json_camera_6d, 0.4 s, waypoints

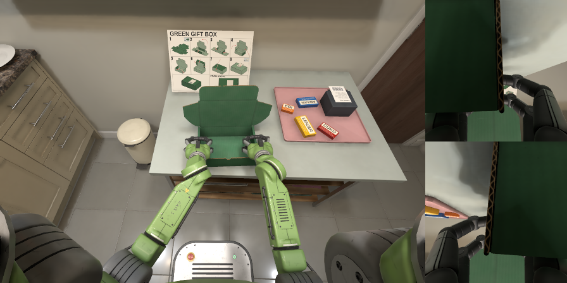R 179 -6 835, 0 -41 91, -99 10 4, 5, tips 19 -10 130, 18 11 127, -18 6 132, -18 -4 131. L -59 0 831, -4 -40 92, -100 -2 -5, 5, tips 19 9 130, 18 -12 128, -18 -6 130, -18 4 130. Base. Head 0 57. Camera 763, 0 -54 -84
{"right": {"position": [0.179, -0.006, 0.835], "rotation": [0.103, 0.907, 0.408, -0.995, 0.095, 0.040], "gripper": 0.005, "thumb": [0.019, -0.010, 0.130], "index": [0.018, 0.011, 0.127], "middle": [-0.018, 0.006, 0.132], "ring": [-0.018, -0.004, 0.131]}, "left": {"position": [-0.059, 0.000, 0.831], "rotation": [-0.035, 0.917, 0.397, -0.999, -0.018, -0.048], "gripper": 0.005, "thumb": [0.019, 0.009, 0.130], "index": [0.018, -0.012, 0.128], "middle": [-0.018, -0.006, 0.130], "ring": [-0.018, 0.004, 0.130]}, "base": [0.000, 0.000, 0.000], "head": [0.002, 1.000]}

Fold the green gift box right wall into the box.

{"right": {"position": [0.205, -0.054, 0.868], "rotation": [0.092, 0.908, 0.408, -0.996, 0.078, 0.051], "gripper": 0.000, "thumb": [0.018, 0.000, 0.124], "index": [0.018, 0.003, 0.123], "middle": [-0.018, -0.016, 0.118], "ring": [-0.018, 0.015, 0.119]}, "left": {"position": [-0.031, -0.051, 0.864], "rotation": [-0.043, 0.917, 0.397, -0.999, -0.029, -0.042], "gripper": 0.000, "thumb": [0.019, -0.007, 0.119], "index": [0.018, 0.007, 0.115], "middle": [-0.018, 0.021, 0.109], "ring": [-0.018, -0.022, 0.110]}, "base": [0.000, 0.000, 0.000], "head": [0.002, 1.000]}
